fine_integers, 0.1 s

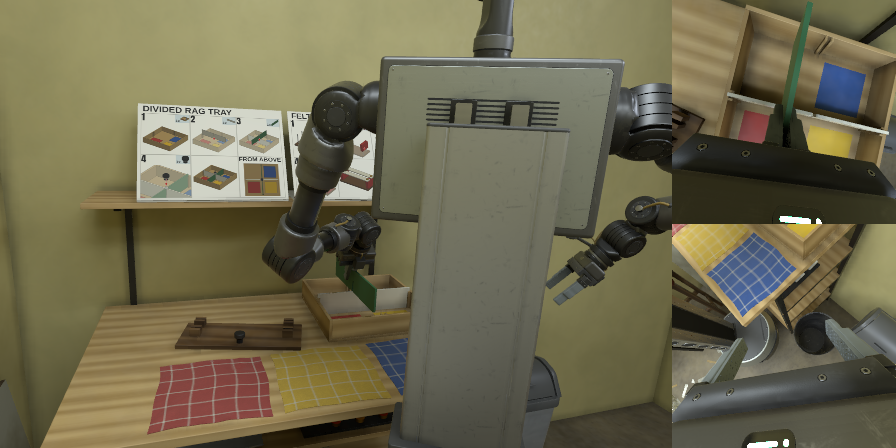R 425 -256 207, 2 65 -76, 100 -3 0, 110. L 538 321 142, 42 27 -87, 54 -84 0, 5. Base. Camera -790 65 614, 95 22 -22, 23 -97 4
42476,-25618,20743,-18448,-17899,-6747,11000,53806,32094,14232,-27844,-8174,-7417,545,0,0,0

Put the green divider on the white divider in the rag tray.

42481,-25620,20742,-18444,-17897,-6752,11000,57660,30358,13821,-28065,-7865,-7475,48,1,1,-4
